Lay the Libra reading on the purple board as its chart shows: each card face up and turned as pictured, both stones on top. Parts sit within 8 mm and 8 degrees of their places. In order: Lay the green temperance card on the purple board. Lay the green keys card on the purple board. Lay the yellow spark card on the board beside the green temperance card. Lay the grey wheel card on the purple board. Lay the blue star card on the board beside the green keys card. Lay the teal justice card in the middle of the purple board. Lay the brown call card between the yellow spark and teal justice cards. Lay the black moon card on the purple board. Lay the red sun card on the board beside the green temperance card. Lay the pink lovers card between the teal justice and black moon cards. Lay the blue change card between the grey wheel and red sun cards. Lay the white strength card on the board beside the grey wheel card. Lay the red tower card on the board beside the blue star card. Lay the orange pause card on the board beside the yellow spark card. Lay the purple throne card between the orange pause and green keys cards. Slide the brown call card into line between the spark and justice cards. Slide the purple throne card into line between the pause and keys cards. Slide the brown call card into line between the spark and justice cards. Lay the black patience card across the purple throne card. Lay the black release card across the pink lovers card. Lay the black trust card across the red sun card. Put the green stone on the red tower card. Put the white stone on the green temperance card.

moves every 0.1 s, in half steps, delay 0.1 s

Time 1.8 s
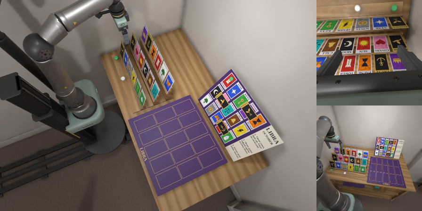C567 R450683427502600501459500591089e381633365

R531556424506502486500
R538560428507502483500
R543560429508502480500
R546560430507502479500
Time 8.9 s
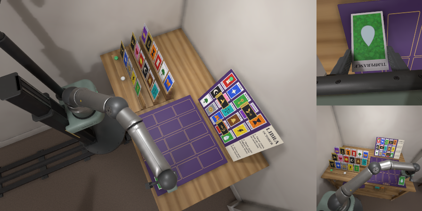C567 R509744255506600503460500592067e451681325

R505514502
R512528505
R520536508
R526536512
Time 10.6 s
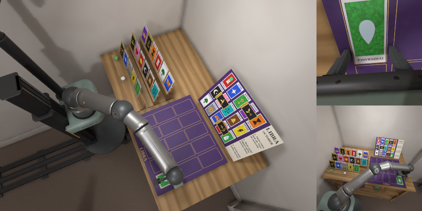C567 R517758259506600503460500592076e455689326

R476446537501500497500e489444550
R462448563502500495496
R453452581502500495500
R452462588502500495500
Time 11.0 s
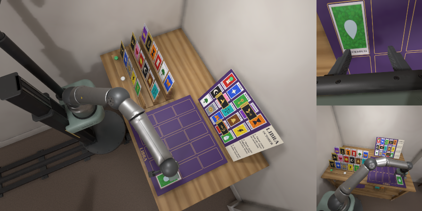C567 R510747271510599504460500592072e450672340

R452468593502500495500
R454468596504500496500e445428574
R459472596504500496500e440436568
R461476597504500494500e432440561
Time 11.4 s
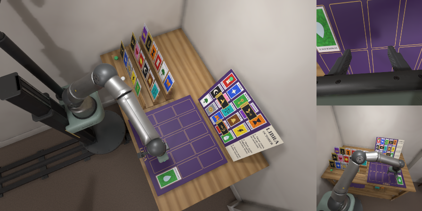C567 R500740292515599506460500592072e437655357

R462476599504500494500
R465476600504500496500
R465478600504500496500
R468480601504500494500
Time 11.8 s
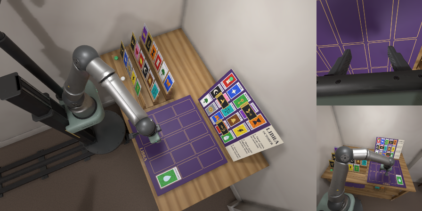C567 R492735315520598509460500592072e419643366

R468480601502500495500e404462519
R468480601502500495500e401466502
R466482602504500494500e395470478
R466482602505500493500
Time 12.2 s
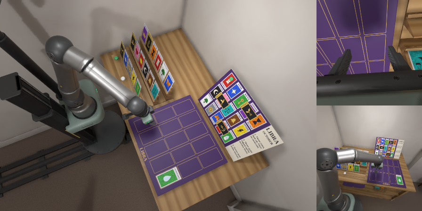C567 R484731337525596510461501592072e396635366

R465484600504500494500
R462484599504502494500
R458484599504502494500
R455486598504500494500
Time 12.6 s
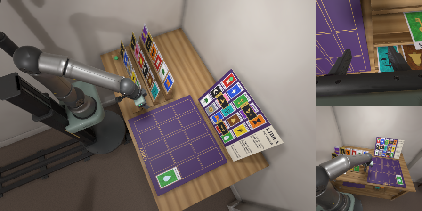C567 R475727360530594512461501592072e376633349

R451490596504500494500
R451494591504500496500
R458504577503500496500
R469514560504500498500
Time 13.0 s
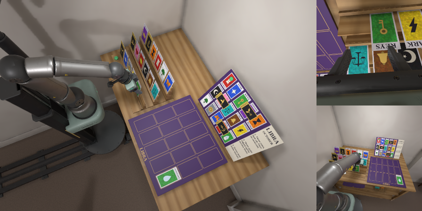C567 R465726379535593514461501592072e367635344

R488522535
R503526514
R504518504
R503504501500500500500
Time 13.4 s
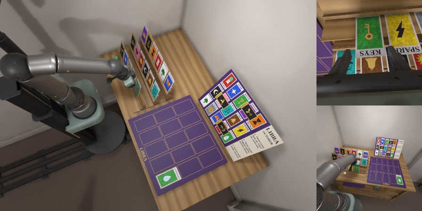C567 R464731384535593515461500592072e369634346

hold
hold
R503506501
R505514502
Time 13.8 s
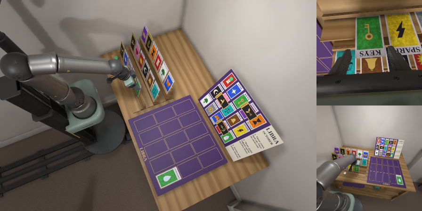C567 R464731384535593515461500592072e370634347

R505516502
R505514502
hold
hold
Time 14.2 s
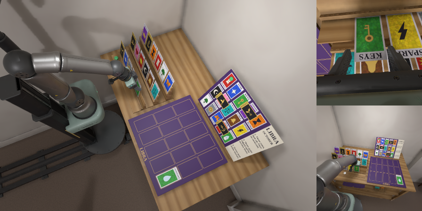C567 R466734385535593515461500592072e372634349

hold
hold
R503508501
R507516501
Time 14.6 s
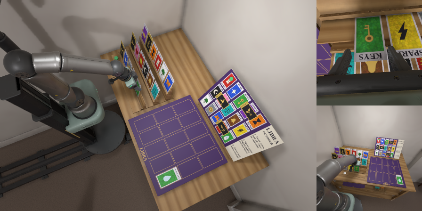C567 R466734385535593515461500592072e372634349

R508520503
R506518504
R506518504
R505516502
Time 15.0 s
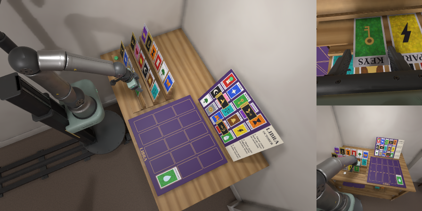C567 R467739385535593515461500592072e376633353

R503510501
hold
hold
R500498500500500500493
hold
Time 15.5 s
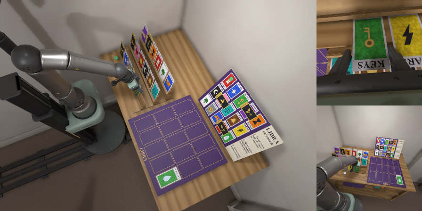C567 R468740386535593515461500592072e377633354

hold
hold
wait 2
R500478500
R499456498
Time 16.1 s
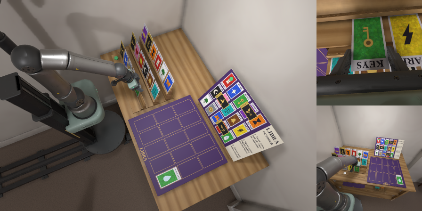C567 R468740386534593515461500592067e376633353

R496444491
R499440480
R517440458
R540446437
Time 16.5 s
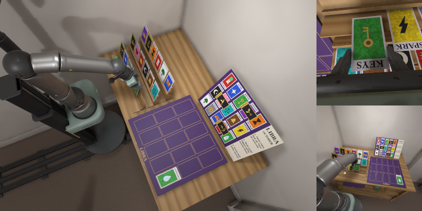C567 R468727382535593515461500592067e370634346

R558460429499500503500
R568472426
R575484427498500501500
R578494428498500501500
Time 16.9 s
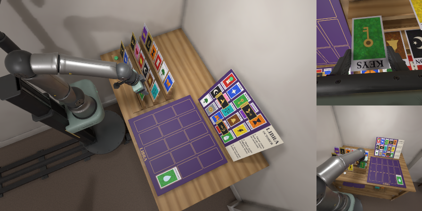C567 R481718366533593515461499592067e379633353

R581504433498500501500
R583512434498498501500
R584518436498498501500
R585522438498500501500
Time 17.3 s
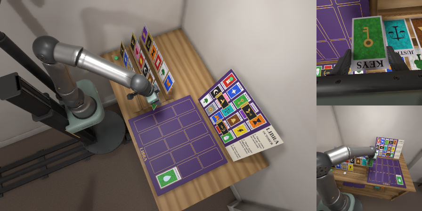C567 R499720351532594514460500592067e403637372

R584524440498500501500
R584528440498500501500
R584528440498500501500e604558493
R582528441e598562482
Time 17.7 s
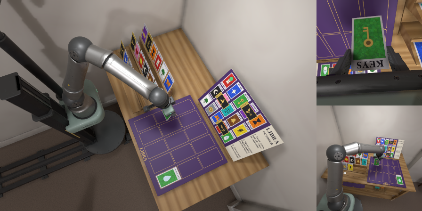C567 R518725338530594513460500592067e428649373

R582528441500500500500
R582528439498500501500
R576532442
R567534446500500500500
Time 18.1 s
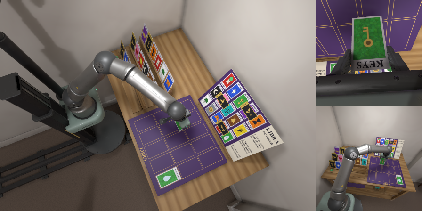C567 R537732324528595513459500591067e447664364

R547532461
R529532477
R513518494
hold
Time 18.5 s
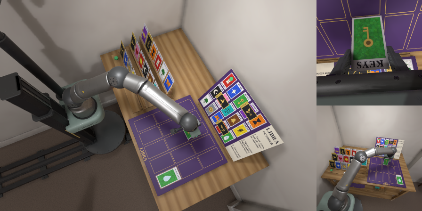C567 R546739317528595513459500591067e454673358

hold
hold
hold
R506512504
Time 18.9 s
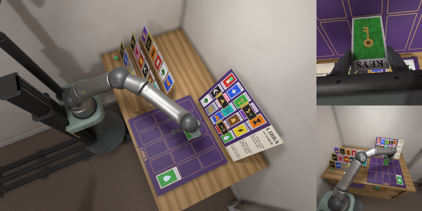C567 R546739317529595513460500591067e453673358

R514526506
R526530512
R535526516
R538532517
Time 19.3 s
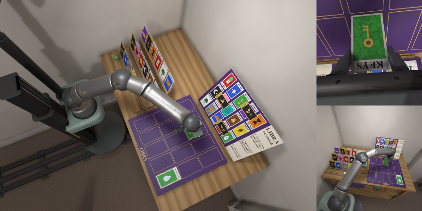C567 R550744319529595513459500591067e456676358

R534534514
R530534512e522540500
R526534512
R521534510
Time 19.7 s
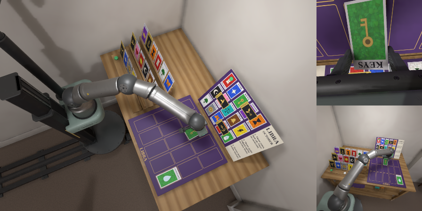C567 R558752323528595513459500591066e462686357

R517532507
R513530505
R509526504
R505516502
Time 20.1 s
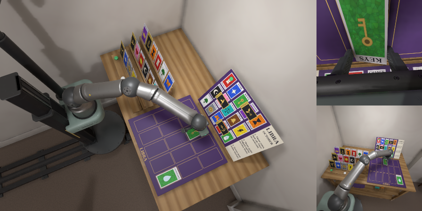C567 R561759324528595513460500591065e464691356

R503504501500500500511
hold
hold
hold
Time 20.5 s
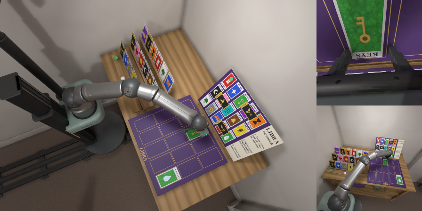C567 R561759324529595513460500591076e464692356

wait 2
R497476504
R492448506
R477428516
R460422527500500500496
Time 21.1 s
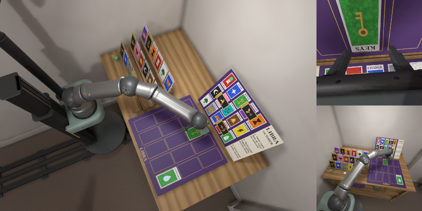C567 R559750326529595513460500591076e461685358

R445422538
R439430544e444422557
R435436550500500500500
R434440555
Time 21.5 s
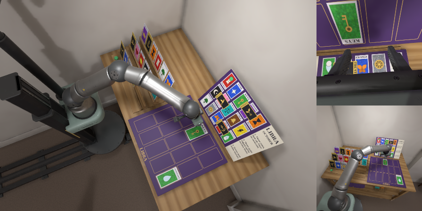C567 R546734335530595513460500591072e449667369

R432446556502502499500
R431452559
R429458560500500500500
R427464563500500500500e416446533
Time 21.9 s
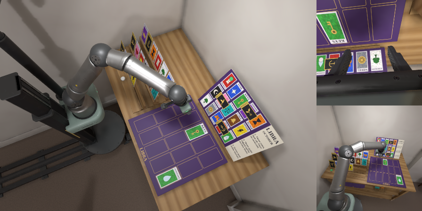C567 R530723348531594513460500592072e431652378

R425468564e410450527
R425472564500500500500e408454512
R422476563e404456501
R421482566500500500500e403460488
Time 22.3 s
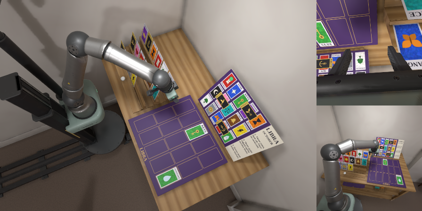C567 R513716362532594513461500592072e410641381

R421488566
R419492562500500500500
R418496561502502499500
R417502562
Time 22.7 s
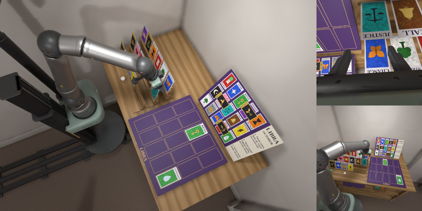C567 R495715377533593513461500592072e389634368

R416506560
R417510557500500500500
R416514555
R415520553
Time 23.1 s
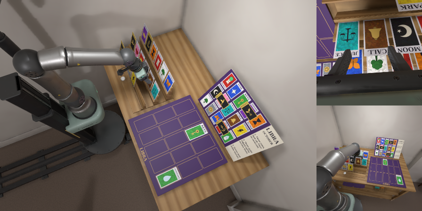C567 R476717390534593514461501592072e378634346

R415526549502502499500
R418532547
R433538540
R453542530
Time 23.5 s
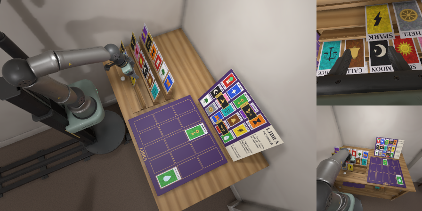C567 R459724400535593514462500593072e372635341

R479540517
R500532509
R506518504
hold
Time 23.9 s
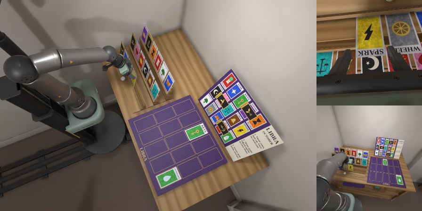C567 R457731402535593514462500593072e374634344

R500500500
hold
hold
R503506501
R505512502
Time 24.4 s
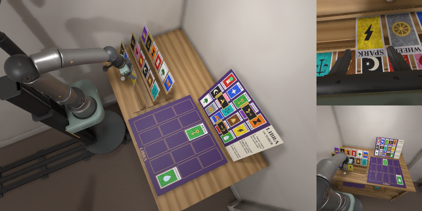C567 R457731402534593514462500593072e374634345

R506516504
R506514504
R503510501
hold
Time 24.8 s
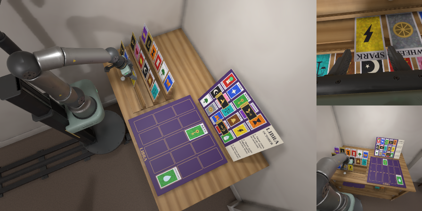C567 R458734403534593514462500593072e376634348

hold
hold
R503506501
R506514504
R508520503
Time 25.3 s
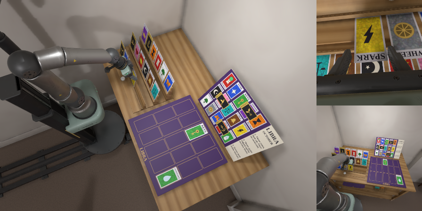C567 R459736403534593514462500593072e376633350

R506518504
R505518502
R505516502
hold
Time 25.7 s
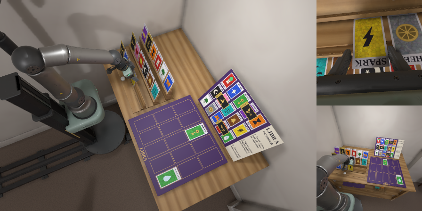C567 R460740404534593514462500593072e379633354

R501502502
R500500500500500500493
hold
hold
